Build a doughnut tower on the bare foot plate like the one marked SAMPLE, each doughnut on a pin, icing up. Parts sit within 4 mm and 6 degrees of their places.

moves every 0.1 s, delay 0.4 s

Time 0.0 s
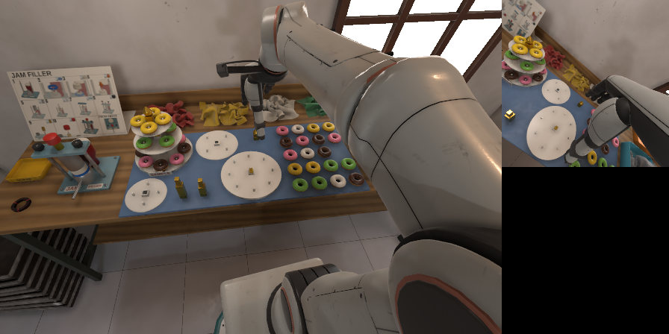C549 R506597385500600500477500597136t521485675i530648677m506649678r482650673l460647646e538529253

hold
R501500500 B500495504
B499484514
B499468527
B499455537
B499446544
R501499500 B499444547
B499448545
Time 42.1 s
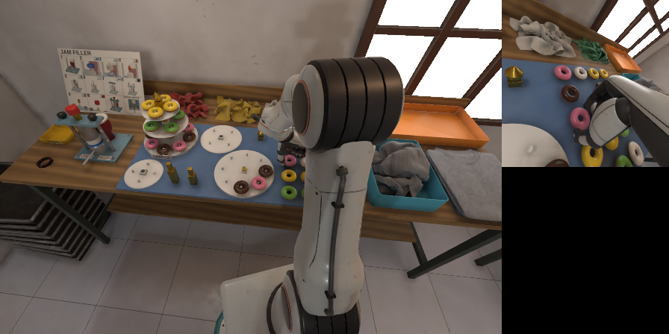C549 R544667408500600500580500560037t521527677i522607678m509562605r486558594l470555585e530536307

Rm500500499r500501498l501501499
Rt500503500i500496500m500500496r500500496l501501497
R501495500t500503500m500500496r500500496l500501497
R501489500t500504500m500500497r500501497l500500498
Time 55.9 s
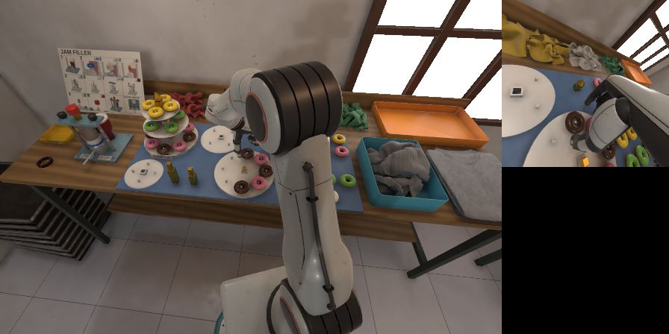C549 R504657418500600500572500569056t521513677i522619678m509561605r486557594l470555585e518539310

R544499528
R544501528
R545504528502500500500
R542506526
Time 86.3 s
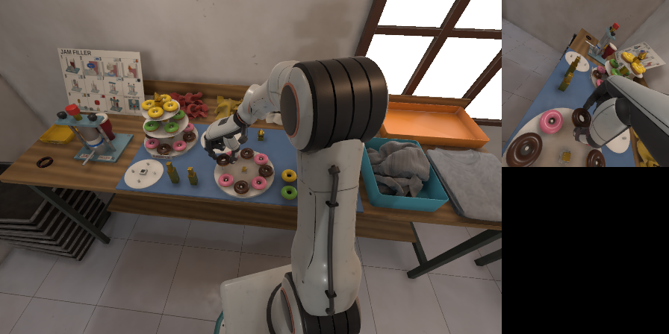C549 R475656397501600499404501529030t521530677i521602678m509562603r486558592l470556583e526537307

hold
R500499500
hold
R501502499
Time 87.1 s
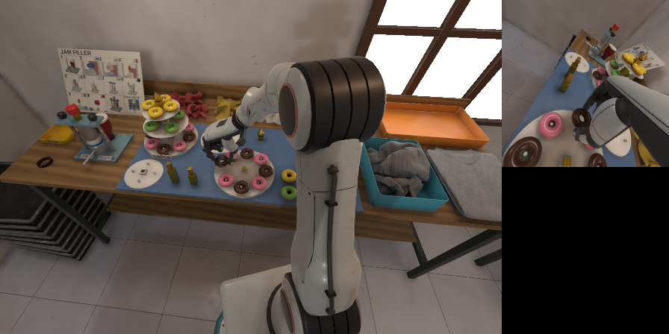C549 R475657397500600500404500528030t521530677i521602678m509562603r486558592l470556583e526537308

R501511499
R501508499
R500505499
R500502499
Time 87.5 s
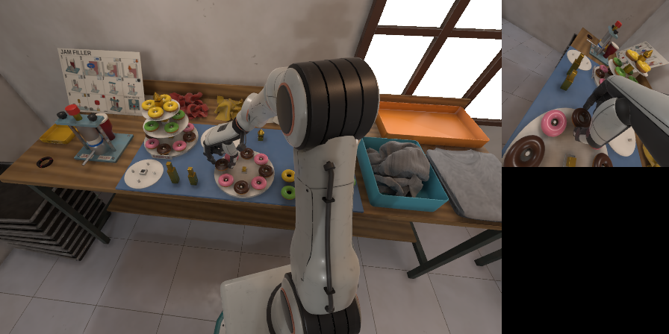C549 R475663396500600500404500528030t521530677i521602678m509562603r486558592l470556583e526538310

hold
R501499499
hold
hold
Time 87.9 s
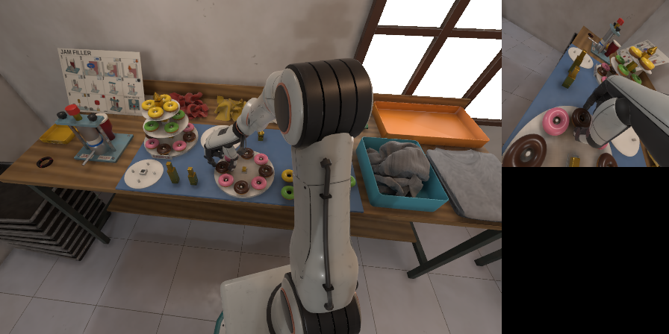C549 R474666396500600500404500528030t521530677i521602678m509562603r486558592l470556583e525539312

hold
R501499499
R502499499
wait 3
Rt499500500i500499500
Rt500501500i500499500
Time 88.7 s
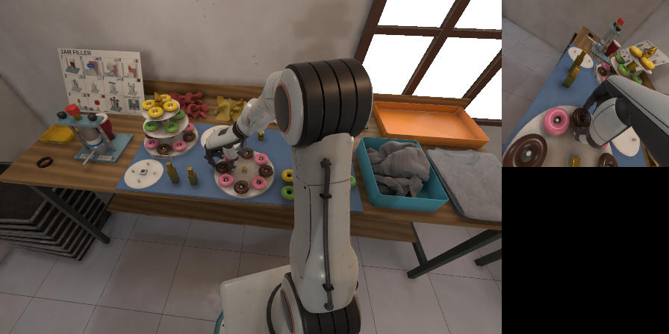C549 R475666396500600500404500528030t521530677i521602678m509562603r486558592l470556583e526539312

Rt500499500i500501500
Rt500498500i500502500
Rt500497500i500503500
Rt500497500i500504500
Rt501492500i500508500m500500501r500500501
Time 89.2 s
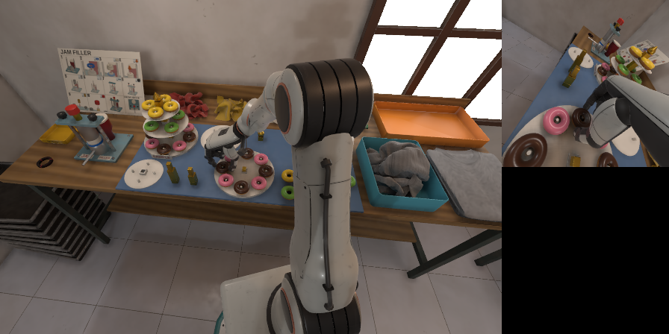C549 R475666396500600500404500528031t521530677i521602678m509562603r486558592l470556583e526539312

Rt501490500i500510500m500500502l500500501
Rt500493500r500499502
hold
hold
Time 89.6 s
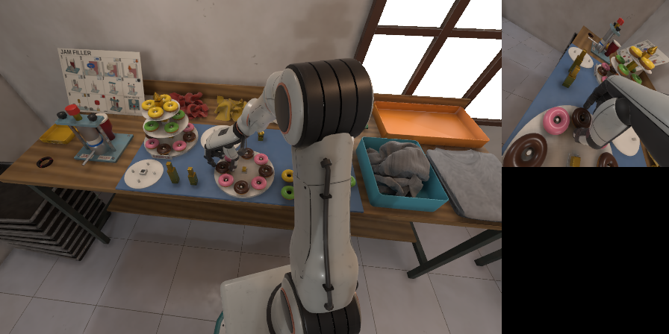C549 R475666396500600500404500528039t521525677i522608679m509562603r486558592l470556583e526539312

Rt500499500
R501495499
R501488499
R496479499500499500500
R489470497500498500500
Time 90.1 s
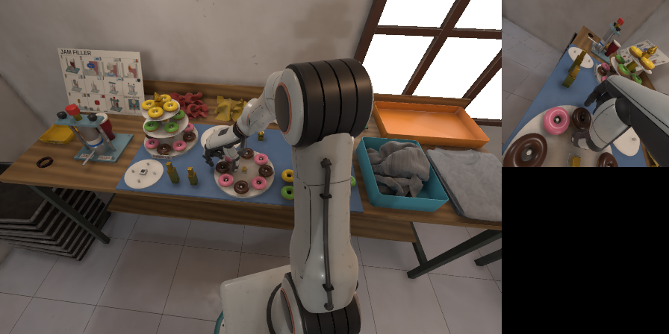C549 R475666396500600500404500528049t521518677i521615678m509562605r486557594l470556584e526539312

R478466494500497500500
R467467490500496500500
R460471489499495500500
R457474488499494500500
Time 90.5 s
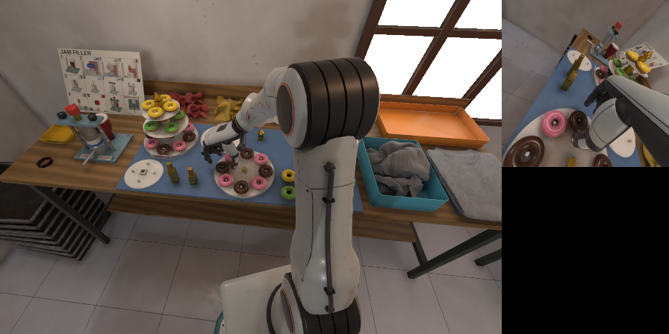C549 R473657395500600500404500527050t521518677i522615679m509562605r486557594l470556584e526537308

R455476488500494500500
R455478487500494501500
R456481487500495501500
R456484487500495501500
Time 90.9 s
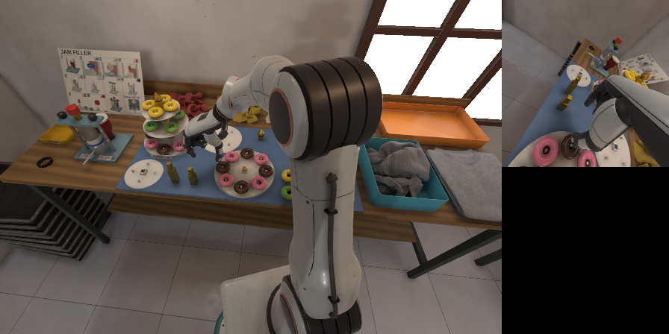C549 R459646392501600500402501521050t521518677i522615679m509562605r486557594l470556584e523535304

R462492489
R476505493500499501500
R490511497
R498509499
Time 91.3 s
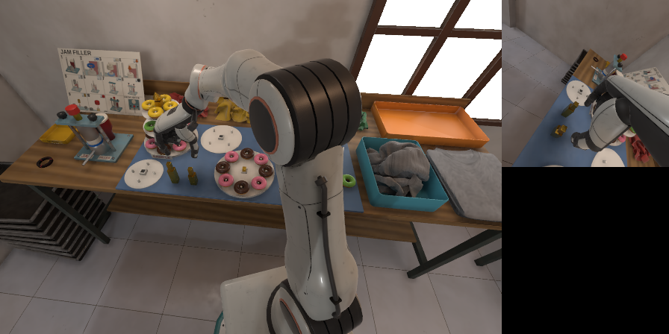C549 R436636386501600500401501512050t521518677i522615678m509562605r486557594l470556584e516536303

R501503499
R502500499500500501500
hold
hold
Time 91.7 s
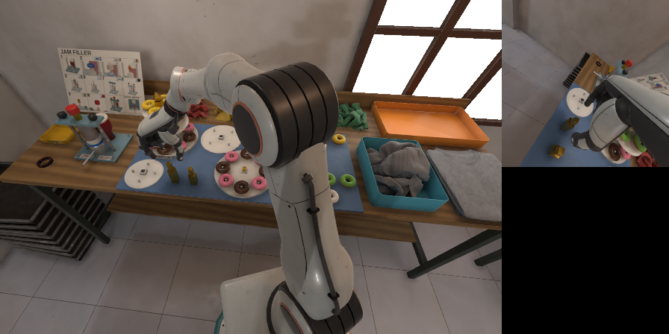C549 R429639384501600500401501511050t521518677i522616678m509562605r486557594l470556584e513537304

hold
R501508499t500505500i500495500
R501517498500501500500
R501521498t500505500i500495500
R501518499t500504500i500494500
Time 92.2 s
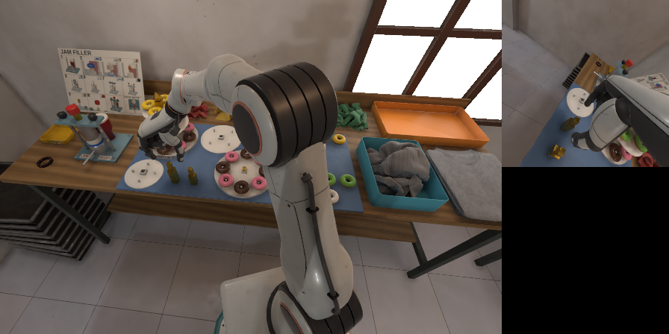C549 R429640384500600500401500511050t521518677i522616678m509562605r486557594l470556584e513538304

R501513499t500504500i500494500
R501507499t500504500i500494500
Rt500504500i500493500
Rt500505500i500493500
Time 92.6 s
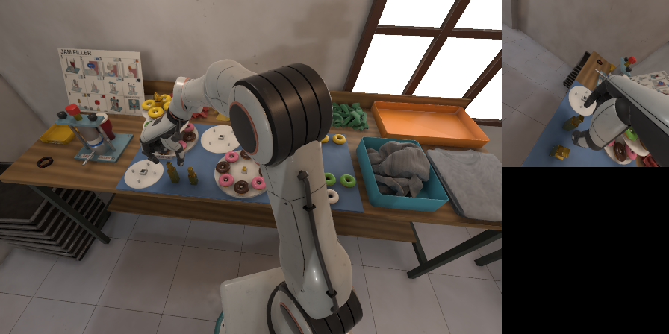C549 R429646384501600500401501511043t522522677i522611679m509562605r486557594l470556584e512539306

Rt500505500i500493500
Rt500505500i500493500
Rt500505500i500493499
Rt500505500i500493499
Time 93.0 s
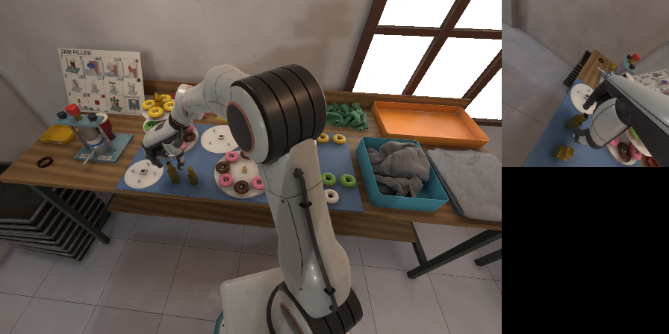C549 R429650384501600500401501511032t522528677i522601679m509562605r486557594l470556584e511540307

Rt500505500i500494500
Rt500505500
Rt500505500i500495500
Rt499505500i500494500
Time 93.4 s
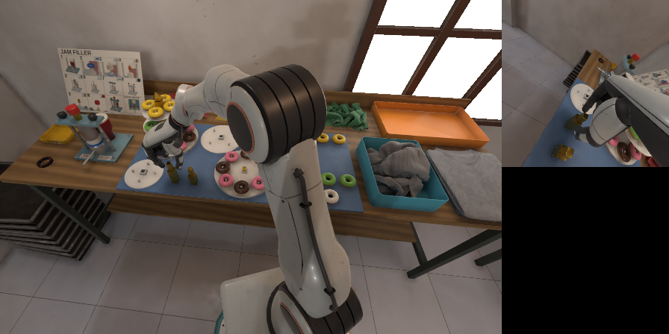C549 R429650384501600500401501511022t522534677i522593678m509562605r486557594l470556584e511540307

Rt499506500i500494500
Rt500506500i501494500
Rt500506500i501494500
Rt500506500i501494500
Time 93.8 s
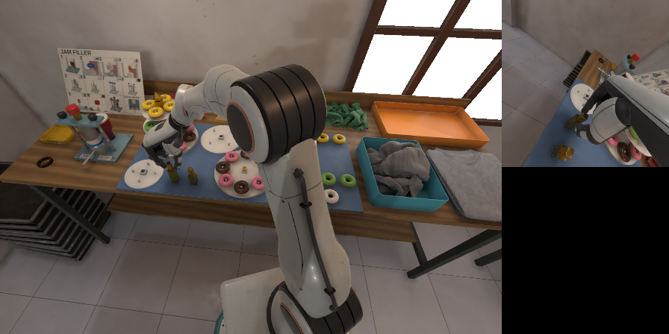C549 R429650384501600500401501511014t522540677i522587678m509562605r486557594l470556584e511540307

Rt500503499i500496499
Rt501507498i501492497m500500498r500501498l500500498
Rt501512496i502488495m500500495r500500496l501500496
Rt501514496i502487495r500500496l501501496
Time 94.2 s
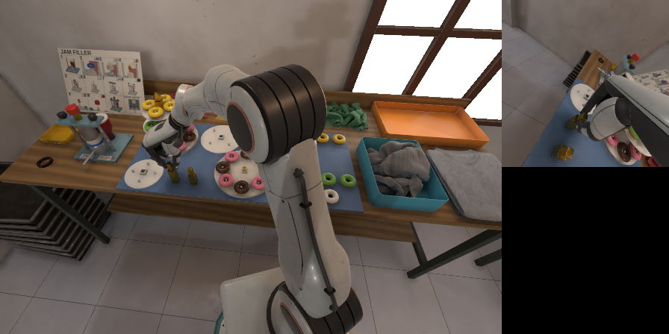C549 R429650384501600500401501511003t521546677i523580679m509562605r486557594l470556584e511540307

R501493499t501515496i502486496m500500495r500500496l501501496
R501486501m500500496r499500496l501501497
R500478506t502514496m500500496r499500496l500501497
R503474513i502486495m500500496r500501496l500501497
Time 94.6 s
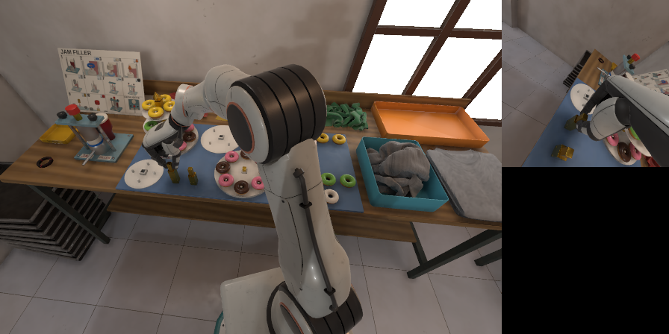C549 R429650384501600500401501511002t521547677i523579678m509562603r486557592l470556582e511540307

R516476520m500500496r500501496l500501497
R532480525m500500496r500501496l500501497
R544485522m500500496l500501497
R548488517m500501497r500502498
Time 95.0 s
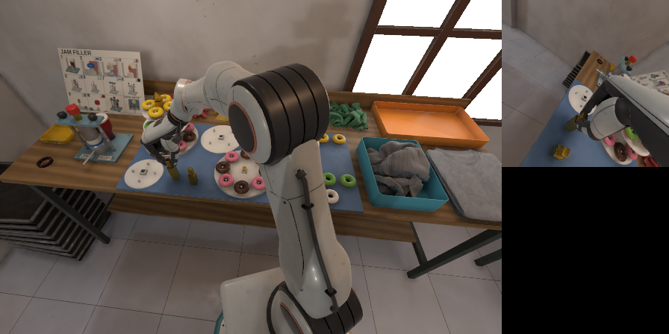C549 R429644386500600500401500511001t521548677i523579679m509562596r486557586l470558577e512539307

R550491511500500500500
R551493508m500501498r499502499
R552494506
R553496505
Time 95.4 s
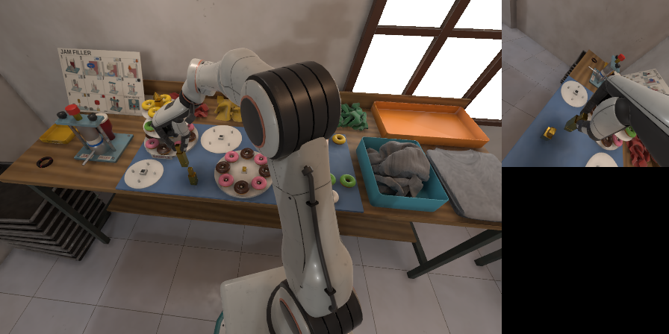C549 R440636394500600500401500511001t521548677i523579679m509562592r486558581l469559573e516539308

R552498502
R552499499
R548502495499499499500
R544503492
